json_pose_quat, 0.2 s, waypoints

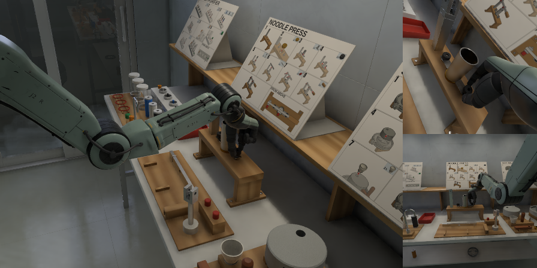R 751 177 146, 0 0 -100, 85 53 1, 15, tips 19 32 149, 21 80 151, 8 53 84, -14 50 75. Camera 280 -692 746, 32 81 -49, 94 -35 2
{"arm": {"position": [0.751, 0.177, 0.146], "rotation": [0.001, 0.486, 0.874, 0.003], "gripper": 0.015, "thumb": [0.019, 0.032, 0.149], "index": [0.021, 0.080, 0.151], "middle": [0.008, 0.053, 0.084], "ring": [-0.014, 0.050, 0.075]}}

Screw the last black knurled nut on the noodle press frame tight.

{"arm": {"position": [0.750, 0.177, 0.146], "gripper": 0.013, "thumb": [0.006, 0.035, 0.149], "index": [0.033, 0.077, 0.151], "ring": [-0.014, 0.050, 0.074]}}
